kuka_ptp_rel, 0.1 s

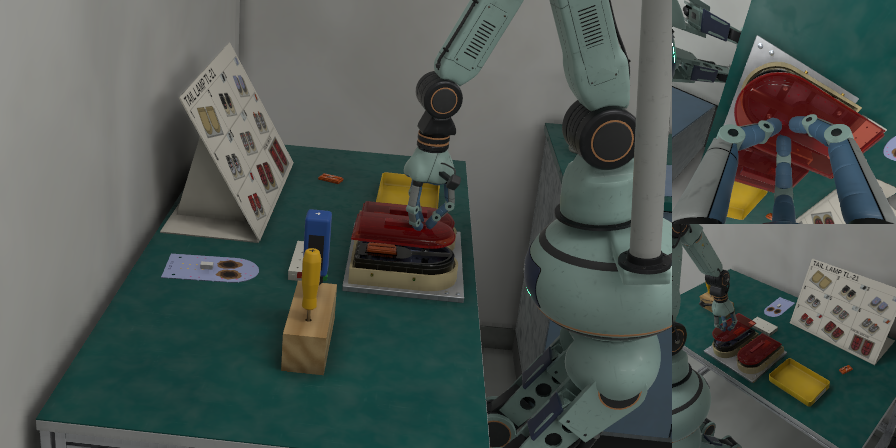R joints -12 7 139 -4 26 16, 287 63 129, 1 0 -100, 100 -1 1, 12, tips 0 -12 146, 13 8 146, -13 7 146. Torso joints 275. Base. Camera 321 1789 871, 7 -91 -40, -99 -10 6

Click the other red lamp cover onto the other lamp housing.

PTP_REL {A1 0.09, A2 0.78, A3 0.35, A4 -0.18, A5 -1.16, A6 0.11}
GRIP(0.0)
SET_middle({middle_x 0.8, middle_y 1.2, middle_z 0.2})
